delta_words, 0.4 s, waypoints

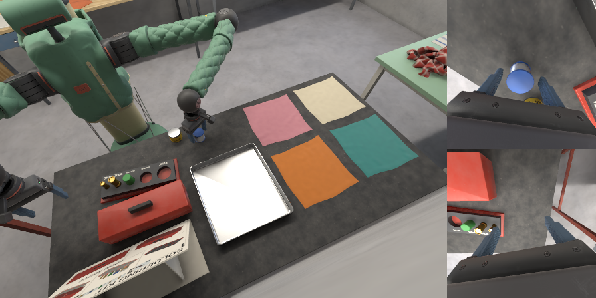R -614 621 212, 0 100 0, -82 0 -57, 93. L -173 766 573, 0 100 0, -58 0 -81, 75. Base. Camera 805, -6 84 53, 100 8 0

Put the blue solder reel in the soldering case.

R right 0 tipaway 0 L down 1 away 1 close 2
